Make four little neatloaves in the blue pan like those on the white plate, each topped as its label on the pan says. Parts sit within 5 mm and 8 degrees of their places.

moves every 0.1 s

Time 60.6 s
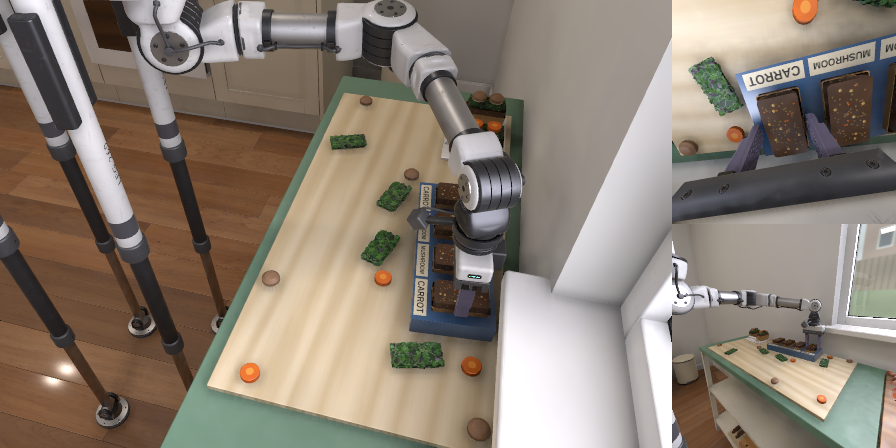C546 R550673377500600500515500599057e522604462

R493477508501488500496
R485477518500482500500
R477485528500477501500
R474492534500475501500
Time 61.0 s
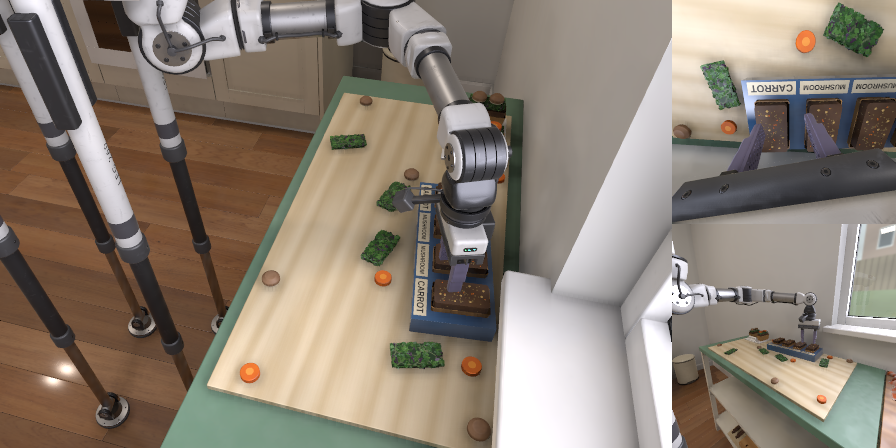C546 R544664384500600500489500599053e522598471

R473497535500475500500
R472502534500474500500e493500536
R472505534500474501500
R473510534500475501500
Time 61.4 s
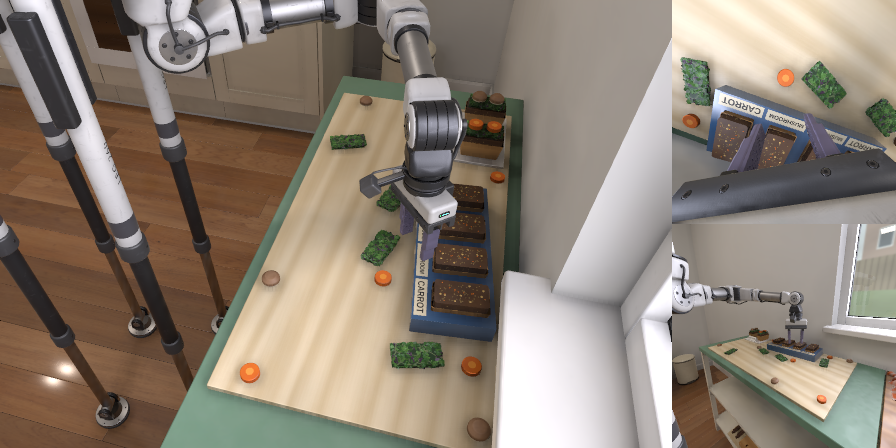C546 R532664399501600500453500588053e519597487

R474514533501475501500
R477522529501474501500
R482529523500475501500
R489529514500480500500
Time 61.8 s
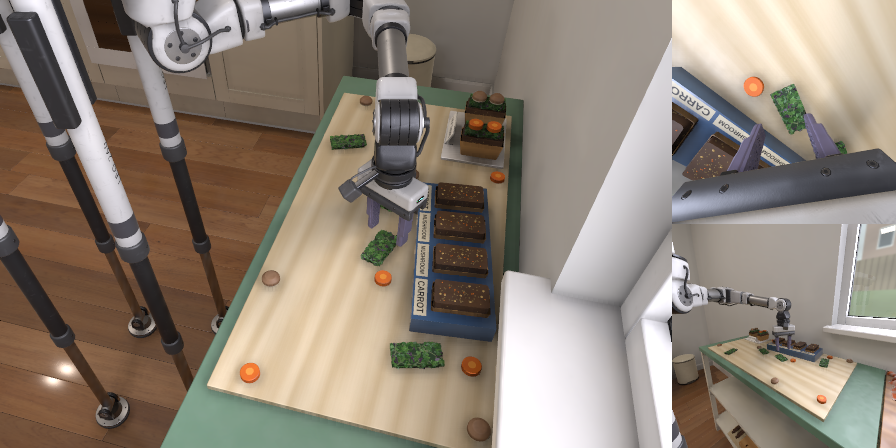C546 R522673411500600500423500564053e514600499

R494523506500486500500
R498512502500492500500
hold
R500500500
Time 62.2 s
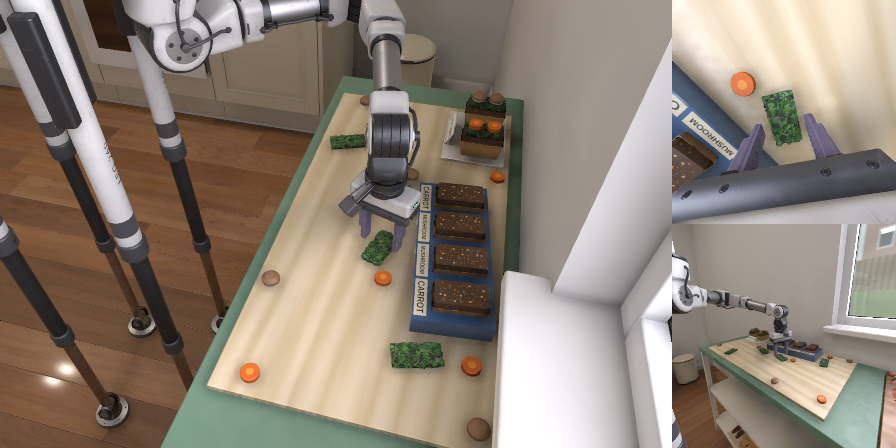C546 R521679413500600500415500553053e514603501

hold
R500501500500500500497
R500505499
R500510499
R500510499
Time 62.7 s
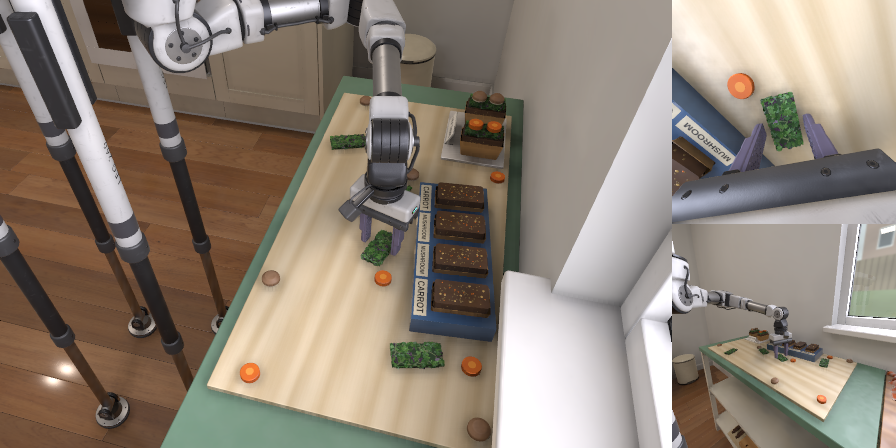C546 R521682413500600500415500553050e514604500

R500508500500500500497
R500505500
R500503500500500500497
hold
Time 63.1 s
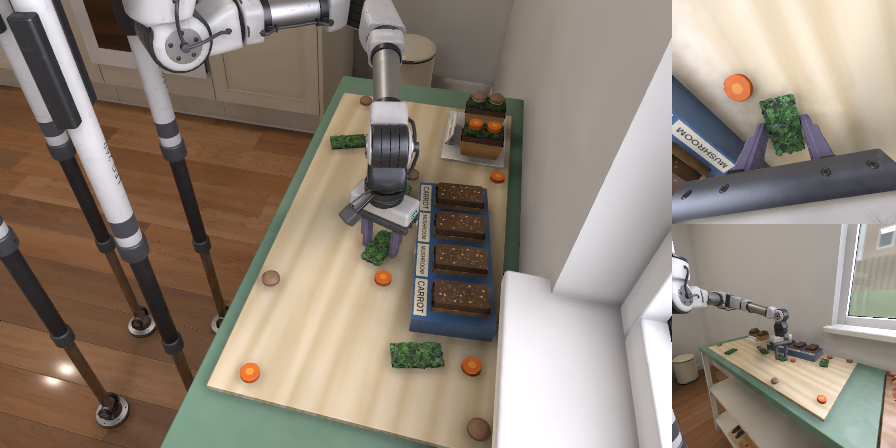C546 R521684413500600500415500553044e514605500

R500500500500500500497
hold
R500500500500500500497
hold
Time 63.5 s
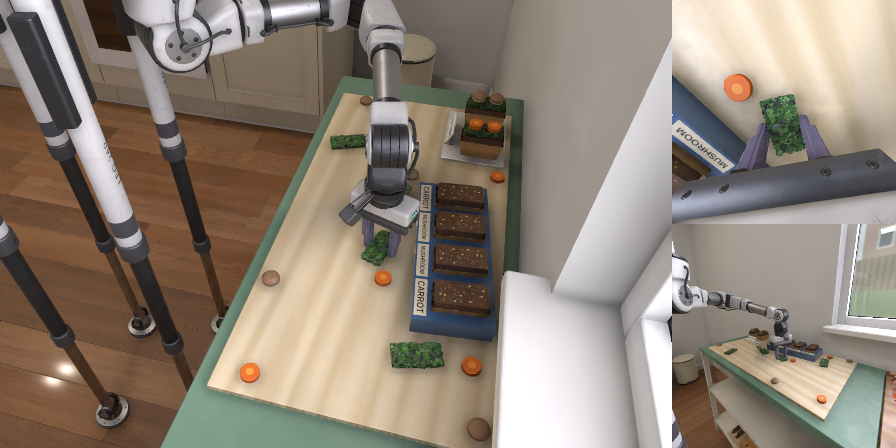C546 R521684413500600500415500553039e514605500

hold
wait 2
R500486501500505500500
R502472501500512500500
R507463504500519500500
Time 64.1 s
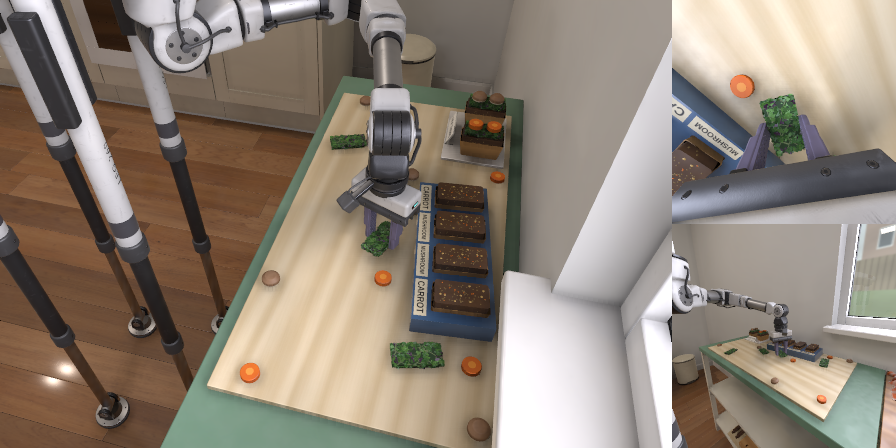C546 R521678413500600500420500560039e514602501

R513460508500523501500
R521464514500525501500
R528472518500525500500e492491513
R534482521500525500500
